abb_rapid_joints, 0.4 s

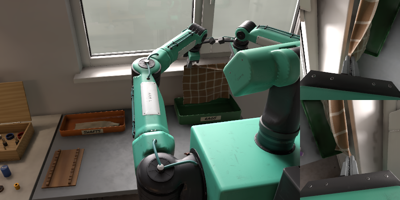R joints 105 34 -95 71 85 -76 -49, 804 -249 305, 44 1 -90, 90 -5 44, 2. L joints 104 0 -93 47 83 -79 -44, 817 -31 309, 44 1 -90, -90 4 -44, 3. Torso joints 577. Base. Camera -316 307 829, 85 -10 -52, -14 -99 -4
T_ROB_R: MoveAbsJ [105.2,33.8,-95.0,70.8,85.3,-76.0,-49.4], vmax, fine, tool0;
T_ROB_R: g_MoveTo 2.4;
T_ROB_L: MoveAbsJ [103.8,-0.2,-93.3,47.3,82.7,-79.4,-43.7], vmax, fine, tool0;
T_ROB_L: g_MoveTo 3.1;
Set_torso [576.7];
Set_base [0.0,0.0,0.0];

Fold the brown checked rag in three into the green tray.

T_ROB_R: MoveAbsJ [104.3,33.4,-95.1,69.8,84.9,-75.2,-49.9], vmax, fine, tool0;
T_ROB_R: g_MoveTo 0.0;
T_ROB_L: MoveAbsJ [103.0,-0.9,-93.4,45.9,82.4,-78.8,-44.3], vmax, fine, tool0;
T_ROB_L: g_MoveTo 5.3;
Set_base [0.0,-0.2,0.0];
